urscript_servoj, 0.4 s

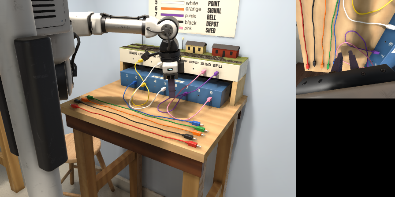R joints -53 99 87 119 -95 -83 -4, 683 -66 85, 11 -5 -99, 88 47 7, 20. Torso joints 630. Base. Camera -59 -447 407, 77 50 -38, 55 -84 1
servoj([-0.9236, 1.7347, 1.5108, 2.0772, -1.6641, -1.4489, -0.0769])
rq_move(209)
set_torso([0.630])
set_base([0.000, 0.000, 0.0000])

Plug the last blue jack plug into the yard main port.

servoj([-0.6918, 1.7397, 1.5538, 2.0081, -1.7005, -1.4983, 0.0551])
